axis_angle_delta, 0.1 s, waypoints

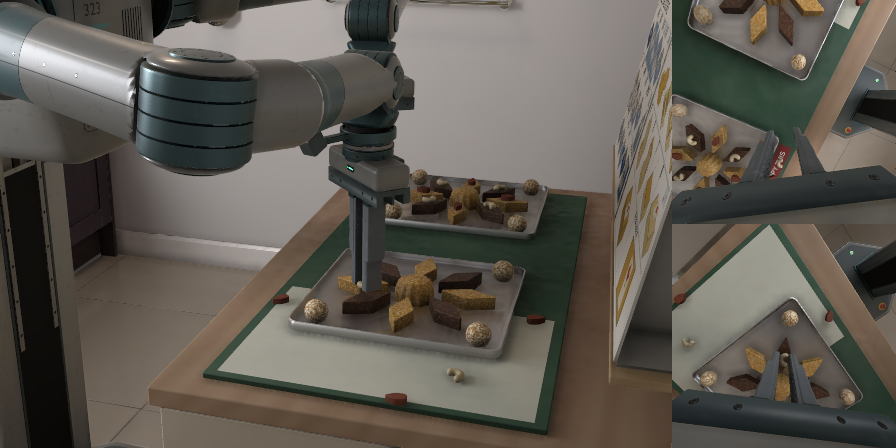R 528 -86 57, 0 1 -100, -70 71 0, 17. L 447 210 94, 0 0 -100, -84 -54 0, 34. Base. Camera 815 -1118 518, -29 90 -34, 95 31 0

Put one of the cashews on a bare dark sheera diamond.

right position: 0.1 0.0 -1.1; rotation: -0.24 0.33 0.91 0.1; gripper: 1.4
left position: 0.0 0.0 0.0
base: -0.1 0.0 0.0
